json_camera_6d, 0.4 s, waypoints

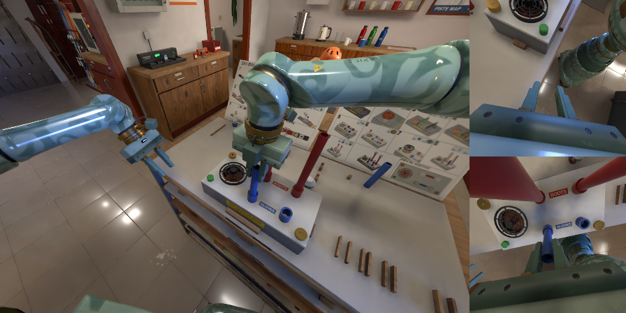R 52 44 387, 0 72 69, 82 40 -41, 19. L -225 38 509, 50 75 44, -38 64 -67, 32. Base. Camera 493, 0 -72 -70
{"right": {"position": [0.052, 0.044, 0.387], "rotation": [0.579, -0.565, 0.588, 0.815, 0.404, -0.414], "gripper": 0.019}, "left": {"position": [-0.225, 0.038, 0.509], "rotation": [0.777, -0.172, -0.606, -0.377, 0.643, -0.666], "gripper": 0.032}, "base": [0.000, 0.000, 0.000]}

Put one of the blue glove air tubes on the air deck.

{"right": {"position": [0.052, 0.051, 0.394], "rotation": [0.579, -0.564, 0.588, 0.815, 0.405, -0.414], "gripper": 0.000}, "left": {"position": [-0.224, 0.038, 0.509], "rotation": [0.776, -0.172, -0.606, -0.377, 0.643, -0.666], "gripper": 0.032}, "base": [0.000, 0.000, 0.000]}
